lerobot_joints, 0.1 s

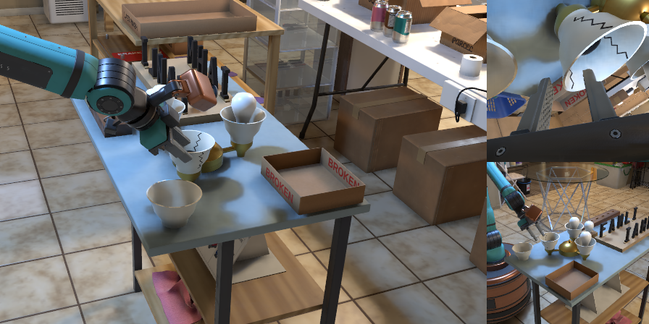R joints 9 -10 123 27 28 -7, 672 -45 119, 68 11 -73, 23 90 36, 34. Camera 261 -1155 726, 39 79 -47, 91 -42 5
{"j1.pos": 8.7, "j2.pos": -10.1, "j3.pos": 122.8, "j4.pos": 27.3, "j5.pos": 28.2, "j6.pos": -6.6, "grip.pos": 31}

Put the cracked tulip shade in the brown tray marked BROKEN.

{"j1.pos": 8.1, "j2.pos": -7.8, "j3.pos": 123.1, "j4.pos": 28.8, "j5.pos": 25.7, "j6.pos": -8.0, "grip.pos": 30}
